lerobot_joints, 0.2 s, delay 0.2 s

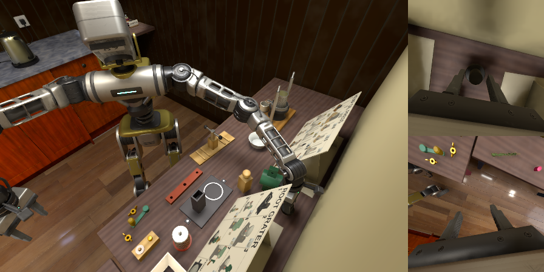R joints 101 44 -97 78 -82 93 -41, 523 -272 247, 0 0 -100, 97 -26 0, 63. L joints 63 55 -70 41 -104 67 26, 515 579 49, 15 14 -98, 65 -76 -1, 49. Torso joints 444. Base. Camera 837 204 846, -69 9 -72, 16 99 -4
{"right_j1.pos": 101.1, "right_j2.pos": 44.2, "right_j3.pos": -96.6, "right_j4.pos": 78.2, "right_j5.pos": -82.4, "right_j6.pos": 92.8, "right_j7.pos": -41.2, "right_grip.pos": 57, "left_j1.pos": 63.4, "left_j2.pos": 54.9, "left_j3.pos": -70.4, "left_j4.pos": 40.8, "left_j5.pos": -103.7, "left_j6.pos": 66.6, "left_j7.pos": 26.4, "left_grip.pos": 45, "t1.pos": 443.9, "forward.pos": 0.0, "left.pos": 0.0, "turn_left.pos": 0.0}

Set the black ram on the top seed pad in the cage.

{"right_j1.pos": 101.1, "right_j2.pos": 44.2, "right_j3.pos": -96.6, "right_j4.pos": 78.2, "right_j5.pos": -82.4, "right_j6.pos": 92.8, "right_j7.pos": -41.2, "right_grip.pos": 57, "left_j1.pos": 63.4, "left_j2.pos": 54.9, "left_j3.pos": -70.4, "left_j4.pos": 40.8, "left_j5.pos": -103.7, "left_j6.pos": 66.6, "left_j7.pos": 26.5, "left_grip.pos": 19, "t1.pos": 443.9, "forward.pos": 0.0, "left.pos": 0.0, "turn_left.pos": 0.0}
